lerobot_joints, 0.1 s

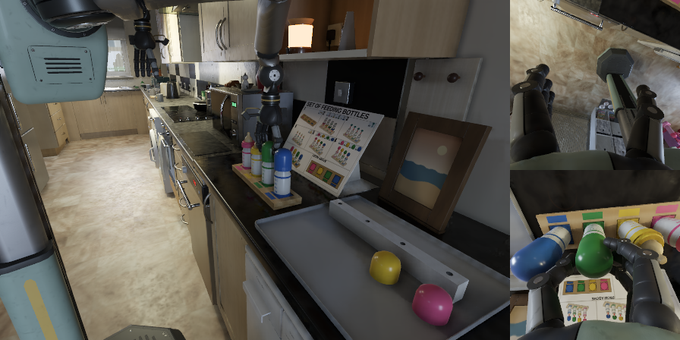R joints 101 26 -121 90 -63 10 79, 566 -159 1068, 1 1 -100, 26 97 1, 48, tips 0 -35 144, 23 21 146, 0 31 146, -23 21 146. L joints 158 61 -135 135 -84 32 -116, 364 320 1299, 0 1 -100, 0 -100 -1, 126, tips 0 76 145, 23 -74 147, 0 -74 147, -23 -74 147. Torso joints 929. Base. Camera -18 -794 1331, 59 72 -37, 77 -63 0
{"right_j1.pos": 101.5, "right_j2.pos": 25.7, "right_j3.pos": -120.8, "right_j4.pos": 90.2, "right_j5.pos": -63.3, "right_j6.pos": 10.0, "right_j7.pos": 79.3, "right_grip.pos": 38, "right_thumb_x.pos": 0.0, "right_thumb_y.pos": -34.7, "right_thumb_z.pos": 144.3, "right_index_x.pos": 23.0, "right_index_y.pos": 21.3, "right_index_z.pos": 146.1, "right_middle_x.pos": 0.0, "right_middle_y.pos": 31.4, "right_middle_z.pos": 146.4, "right_ring_x.pos": -23.0, "right_ring_y.pos": 21.4, "right_ring_z.pos": 146.2, "left_j1.pos": 157.8, "left_j2.pos": 61.2, "left_j3.pos": -134.5, "left_j4.pos": 135.4, "left_j5.pos": -83.7, "left_j6.pos": 32.1, "left_j7.pos": -116.2, "left_grip.pos": 100, "left_thumb_x.pos": 0.0, "left_thumb_y.pos": 75.7, "left_thumb_z.pos": 144.9, "left_index_x.pos": 23.0, "left_index_y.pos": -74.1, "left_index_z.pos": 146.5, "left_middle_x.pos": 0.0, "left_middle_y.pos": -74.1, "left_middle_z.pos": 146.5, "left_ring_x.pos": -23.0, "left_ring_y.pos": -74.1, "left_ring_z.pos": 146.5, "t1.pos": 929.3, "forward.pos": 0.0, "left.pos": 0.0, "turn_left.pos": 0.0}

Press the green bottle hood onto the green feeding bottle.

{"right_j1.pos": 101.5, "right_j2.pos": 25.7, "right_j3.pos": -120.7, "right_j4.pos": 90.5, "right_j5.pos": -63.5, "right_j6.pos": 9.9, "right_j7.pos": 79.4, "right_grip.pos": 39, "right_thumb_x.pos": 0.0, "right_thumb_y.pos": -35.6, "right_thumb_z.pos": 144.3, "right_index_x.pos": 23.0, "right_index_y.pos": 22.1, "right_index_z.pos": 146.0, "right_middle_x.pos": 0.0, "right_middle_y.pos": 32.2, "right_middle_z.pos": 146.4, "right_ring_x.pos": -23.0, "right_ring_y.pos": 21.9, "right_ring_z.pos": 146.7, "left_j1.pos": 158.0, "left_j2.pos": 61.2, "left_j3.pos": -134.4, "left_j4.pos": 135.5, "left_j5.pos": -83.8, "left_j6.pos": 32.3, "left_j7.pos": -116.2, "left_grip.pos": 100, "left_thumb_x.pos": 0.0, "left_thumb_y.pos": 75.8, "left_thumb_z.pos": 144.8, "left_index_x.pos": 23.0, "left_index_y.pos": -74.1, "left_index_z.pos": 146.5, "left_middle_x.pos": 0.0, "left_middle_y.pos": -74.1, "left_middle_z.pos": 146.5, "left_ring_x.pos": -23.0, "left_ring_y.pos": -74.1, "left_ring_z.pos": 146.5, "t1.pos": 929.1, "forward.pos": 0.0, "left.pos": 0.0, "turn_left.pos": 0.0}
